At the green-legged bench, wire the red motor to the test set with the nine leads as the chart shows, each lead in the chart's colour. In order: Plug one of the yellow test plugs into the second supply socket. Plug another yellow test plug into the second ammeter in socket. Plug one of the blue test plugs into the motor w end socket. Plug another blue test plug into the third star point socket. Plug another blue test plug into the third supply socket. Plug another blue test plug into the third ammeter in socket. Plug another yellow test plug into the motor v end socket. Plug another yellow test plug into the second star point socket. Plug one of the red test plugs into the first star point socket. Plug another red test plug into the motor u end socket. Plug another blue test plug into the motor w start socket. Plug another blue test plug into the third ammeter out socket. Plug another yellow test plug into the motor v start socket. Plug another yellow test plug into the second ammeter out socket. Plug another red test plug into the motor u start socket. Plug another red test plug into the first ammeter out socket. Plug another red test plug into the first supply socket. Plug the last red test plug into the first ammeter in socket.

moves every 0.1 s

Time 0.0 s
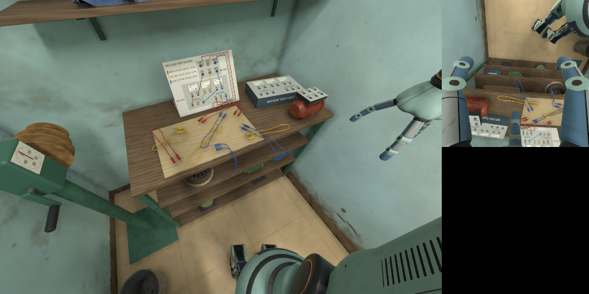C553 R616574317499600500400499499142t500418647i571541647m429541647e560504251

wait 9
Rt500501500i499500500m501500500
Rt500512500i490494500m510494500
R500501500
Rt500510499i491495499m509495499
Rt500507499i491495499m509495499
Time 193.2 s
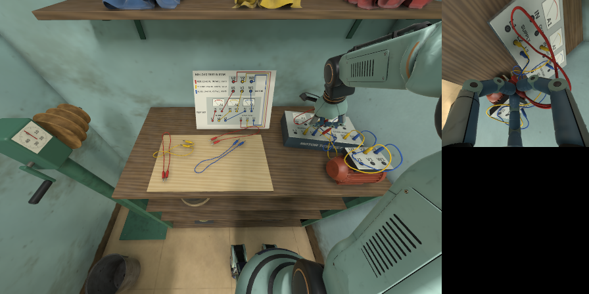C553 R605599354537591517588460526007t500492629i512504634m488505633e559508265

R561513513500505491500
R560514516499505492500
R559520518499505492500
R553526518500504493500
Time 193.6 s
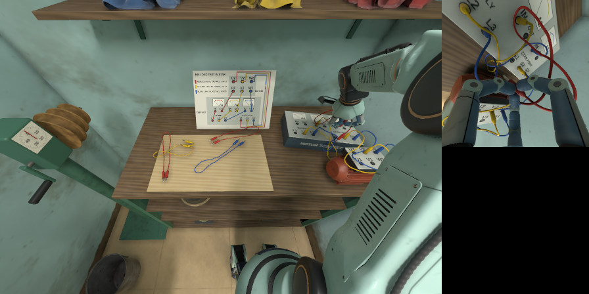C553 R628604360547587513585451520007t500492629i512504634m488505633e568515278

R540532514500503494500
R528535510500502495500
R515531506500501497500
R507525502500501499500
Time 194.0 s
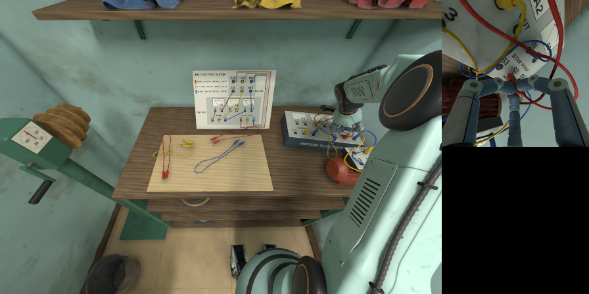C553 R641619365553584511582446517007t500492629i512504634m488505633e575524288

R503515500
hold
hold
hold
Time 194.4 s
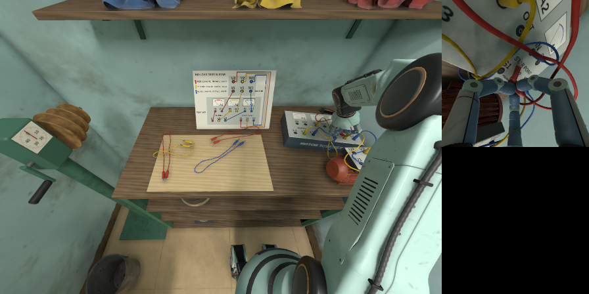C553 R642621365553584511582446517007t500492629i511504634m488505633e576526289

hold
R500494500
R499485500
R498475499
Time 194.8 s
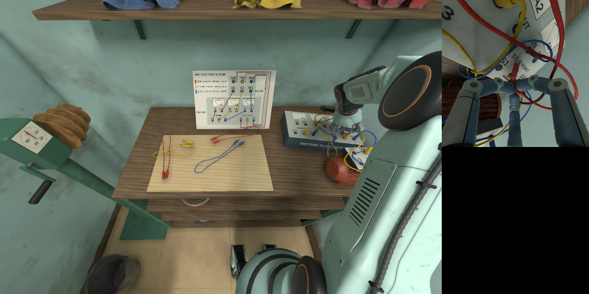C553 R642618365553584511582446517007t500492629i512504634m488505633e575525288

R496467498
R492459495
R486453493
R478454489
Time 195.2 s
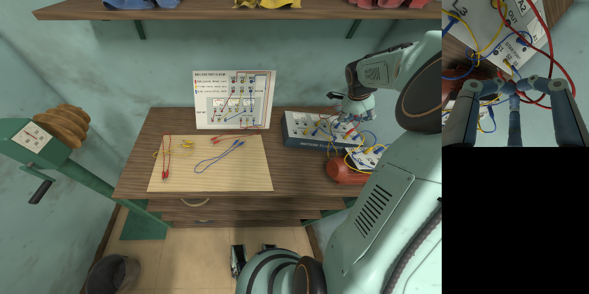C553 R638601363553584512582446517006t500492629i511504633m488505633e571518281

R470462485
R462471481499500502500
R456482478499499504500
R454493477498499507500
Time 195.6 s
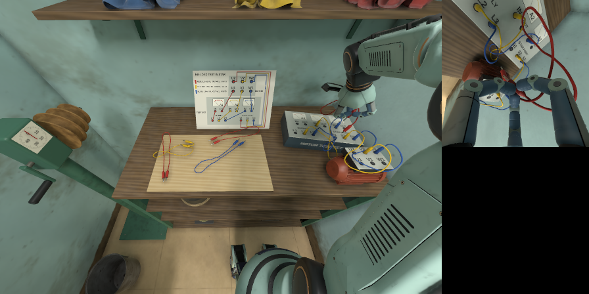C553 R619587354550586512584449518006t500492629i512504633m488505633e562510268

R453501477497499511500
R453506477496499516500
R455510477495499519500
R455515477493499525500
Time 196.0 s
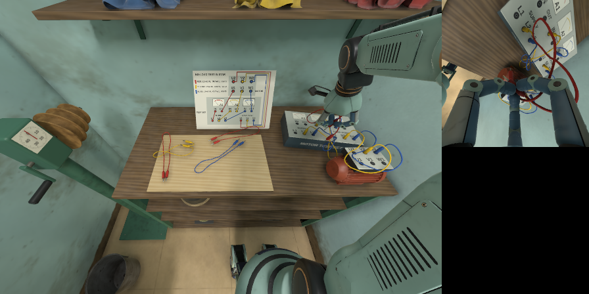C553 R598590343528596507593472522006t500492629i512504633m488505633e558506259

R458519479492499529500
R460523481491499533500
R461527481490499536500
R463530482490499538500
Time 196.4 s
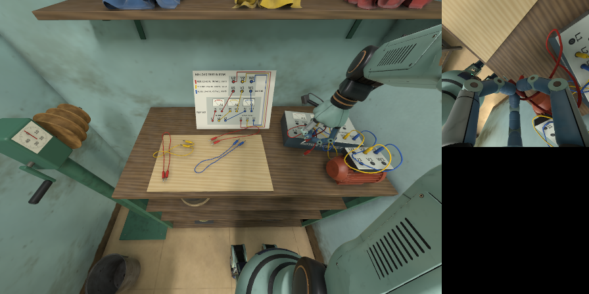C553 R579600334479598494595521524006t500492629i511504633m488505633e561507262

R465534484490499538500
R467537486490499537500
R470538488491499533500
R475536490493500526500
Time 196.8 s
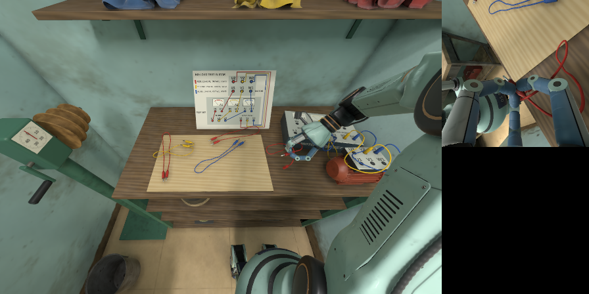C553 R566613328439577483575563521006t500492629i511504633m488505633e570515276

R478533492495500519500
R479530493496500514500
R479528494497500510500
R478526495499500505500
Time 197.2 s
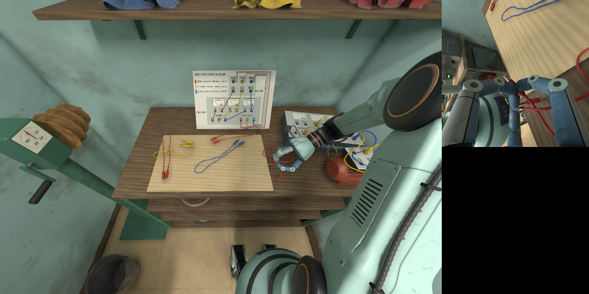C553 R554627325423560478558580516006t500492629i511504633m488505633e575524287

R475524496500500502500
R472520496
R470516497
R469511498
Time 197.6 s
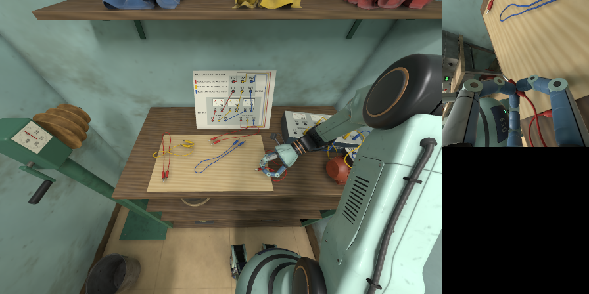C553 R542635323422559478557581516006t500492629i511504633m488505633e572527292

R468508498
R467505499
R466503499
R466502499
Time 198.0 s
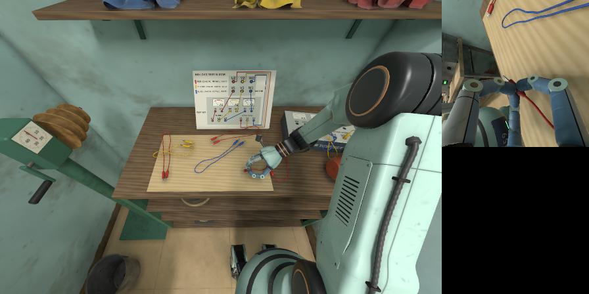C553 R527637323423559478557581516006t500492629i511504633m488505633e565526293

R466501499
R466501500
R466501500
R466500499
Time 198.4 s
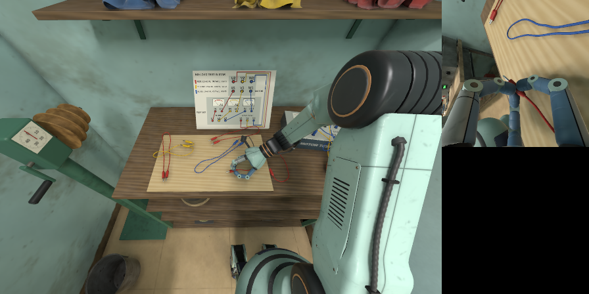C553 R512638323423559478557580516006t500492629i511504633m488505633e558526293

R467499499
R471499500
R477500500
R483500500
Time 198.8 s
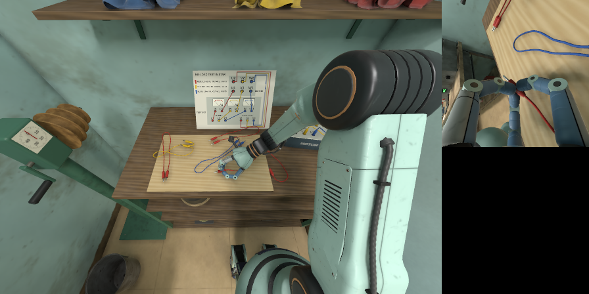C553 R500638322423559478557580516006t500492629i511504633m488505633e551525293

R488500500
R495500500
hold
hold
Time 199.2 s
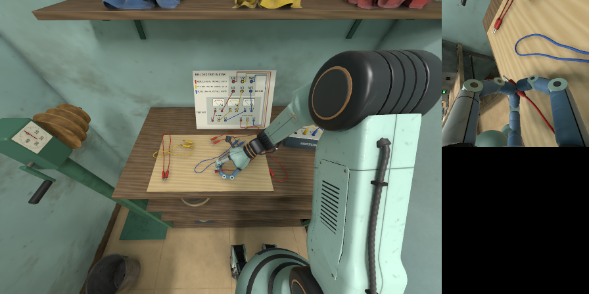C553 R498638322423559478557581516006t500492629i511504633m488505633e550525293

R500492500
R500482500
R501472500501501499500
R503463500501501498500
